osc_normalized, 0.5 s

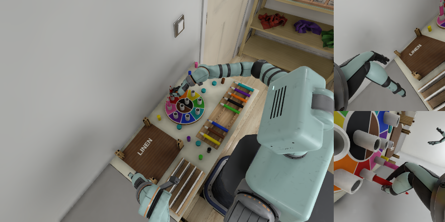R 629 -127 834, 83 23 -50, -26 97 0, 5, tips 13 27 104, 13 51 105, 6 37 53. L 397 329 1006, 0 0 -100, -100 0 0, 81, tips 13 10 103, 18 -89 104, 3 -90 105. Base. Camera 223 294 1684, 37 -32 -87, -80 -59 -12

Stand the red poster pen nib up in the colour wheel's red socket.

[-0.004, 0.001, -0.065, 0.000, 0.000, 0.000, 1.00, 0.007, 0.007, 0.002, 0.000, 0.000, 0.000, 0.000, 0.000, 0.000, 0.000, 0.000, 0.000, 0.000, 0.000, 0.000, -1.00, 0.000, 0.000, 0.000, 0.000, 0.000, 0.000, 0.000, 0.000, 0.000, 0.000, 0.000, 0.000]
